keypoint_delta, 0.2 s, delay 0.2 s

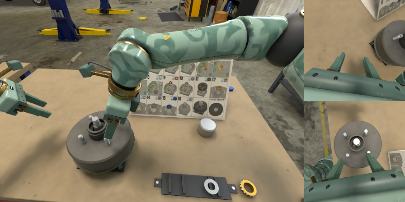R -111 308 251, -37 93 -1, -2 0 100, 69. L -370 345 342, 38 86 33, 64 1 -77, 56. Base. Head -12 42. Camera 1299, 0 67 74, 100 0 0

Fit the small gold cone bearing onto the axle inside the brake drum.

R597526484509497496485498469 L500499500500501500500501500 B500500500 E500500
